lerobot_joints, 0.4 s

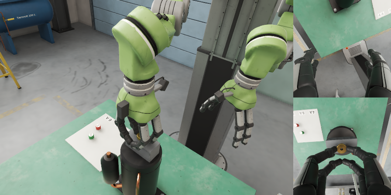R joints -26 34 47 26 50 -134 -12, 593 57 283, 0 0 -100, 3 100 0, 20, tips 18 -18 146, 18 17 146, -18 6 143, -18 -7 143. L joints 1 -55 76 97 67 -150 130, 343 180 236, 7 -9 -99, -41 -91 5, 126, tips 18 74 147, 18 -74 147, -18 -74 147, -18 74 147. Torso joints 782. Base. Camera 835 269 659, -62 -49 -61, -65 76 5
{"right_j1.pos": -26.4, "right_j2.pos": 33.9, "right_j3.pos": 46.5, "right_j4.pos": 25.8, "right_j5.pos": 49.9, "right_j6.pos": -134.4, "right_j7.pos": -12.1, "right_grip.pos": 16, "right_thumb_x.pos": 17.9, "right_thumb_y.pos": -18.5, "right_thumb_z.pos": 146.3, "right_index_x.pos": 18.4, "right_index_y.pos": 17.4, "right_index_z.pos": 146.2, "right_middle_x.pos": -18.4, "right_middle_y.pos": 6.3, "right_middle_z.pos": 143.0, "right_ring_x.pos": -18.4, "right_ring_y.pos": -6.5, "right_ring_z.pos": 142.8, "left_j1.pos": 0.6, "left_j2.pos": -55.0, "left_j3.pos": 75.7, "left_j4.pos": 97.1, "left_j5.pos": 67.2, "left_j6.pos": -150.1, "left_j7.pos": 129.6, "left_grip.pos": 100, "left_thumb_x.pos": 18.4, "left_thumb_y.pos": 74.0, "left_thumb_z.pos": 146.6, "left_index_x.pos": 18.4, "left_index_y.pos": -74.1, "left_index_z.pos": 146.5, "left_middle_x.pos": -18.4, "left_middle_y.pos": -74.1, "left_middle_z.pos": 146.5, "left_ring_x.pos": -18.4, "left_ring_y.pos": 74.1, "left_ring_z.pos": 146.5, "t1.pos": 782.4, "forward.pos": 0.0, "left.pos": 0.0, "turn_left.pos": 0.0}

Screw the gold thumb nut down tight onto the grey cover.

{"right_j1.pos": -25.6, "right_j2.pos": 28.4, "right_j3.pos": 59.8, "right_j4.pos": 15.3, "right_j5.pos": 46.7, "right_j6.pos": -129.8, "right_j7.pos": 39.3, "right_grip.pos": 4, "right_thumb_x.pos": 18.3, "right_thumb_y.pos": -8.4, "right_thumb_z.pos": 142.8, "right_index_x.pos": 18.4, "right_index_y.pos": 2.7, "right_index_z.pos": 140.6, "right_middle_x.pos": -18.4, "right_middle_y.pos": 2.4, "right_middle_z.pos": 140.6, "right_ring_x.pos": -18.4, "right_ring_y.pos": -2.8, "right_ring_z.pos": 140.7, "left_j1.pos": 0.6, "left_j2.pos": -55.1, "left_j3.pos": 75.4, "left_j4.pos": 97.3, "left_j5.pos": 67.1, "left_j6.pos": -150.0, "left_j7.pos": 129.5, "left_grip.pos": 100, "left_thumb_x.pos": 18.4, "left_thumb_y.pos": 74.0, "left_thumb_z.pos": 146.6, "left_index_x.pos": 18.4, "left_index_y.pos": -74.1, "left_index_z.pos": 146.5, "left_middle_x.pos": -18.4, "left_middle_y.pos": -74.1, "left_middle_z.pos": 146.5, "left_ring_x.pos": -18.4, "left_ring_y.pos": 74.1, "left_ring_z.pos": 146.5, "t1.pos": 783.0, "forward.pos": 0.0, "left.pos": 0.0, "turn_left.pos": 0.0}
